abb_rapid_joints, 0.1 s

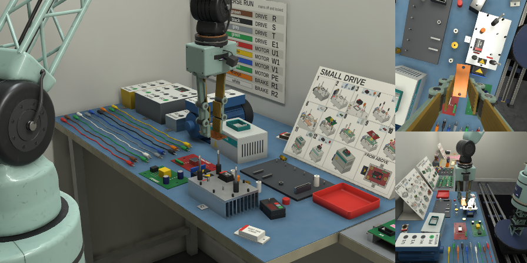R joints -25 41 107 2 32 107, 703 325 167, 0 2 -100, -99 -10 0, 33. Torso joints 191. Base. Camera -235 -977 734, 53 78 -34, 82 -57 -3
MoveAbsJ [-25.2,40.9,107.3,2.3,31.6,107.3], vmax, fine, tool0;
g_MoveTo 32.9;
Set_torso [191.1];
Set_base [0.0,0.0,0.0];

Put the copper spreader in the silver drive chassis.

MoveAbsJ [-23.0,38.2,113.7,0.8,29.0,109.4], vmax, fine, tool0;
g_MoveTo 25.4;
Set_base [0.0,0.1,0.0];
